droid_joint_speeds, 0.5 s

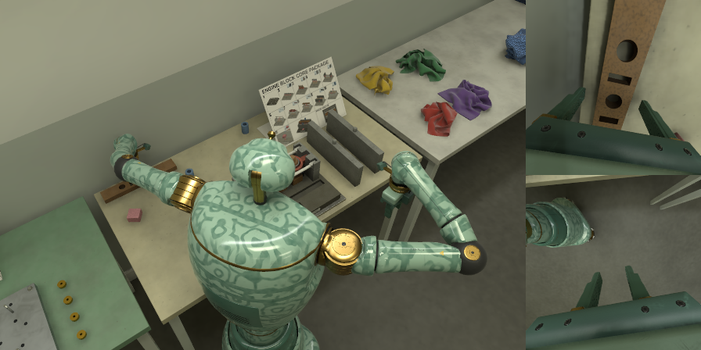R joints 105 75 -81 129 148 -129 32, 349 -326 1108, 0 -2 -100, 93 -36 1, 42. L joints 31 79 -53 45 124 -74 -51, 287 738 830, 0 0 -100, -51 -86 0, 96. Torso joints 350. Base. Camera -532 -335 2221, 57 31 -76, 43 -90 -4

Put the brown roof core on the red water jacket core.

[0.00, 0.00, 0.00, 0.00, 0.00, 0.00, 0.00, 0.62, 0.00, -0.06, 0.01, -0.07, -0.02, 0.02, -0.04, 0.13, 0.000, 0.000, 0.000, 0.000]
